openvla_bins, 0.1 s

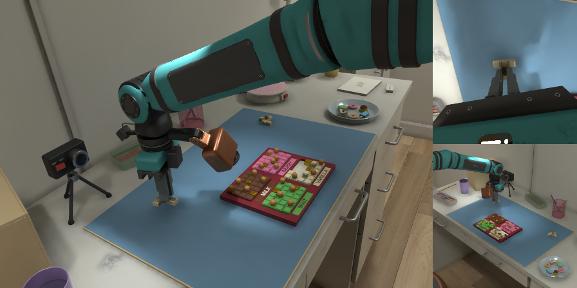R -108 106 778, 9 86 50, 27 -50 82, 10. Camera 527, -9 -86 -50

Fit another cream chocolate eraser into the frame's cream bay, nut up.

142 122 131 127 130 129 0
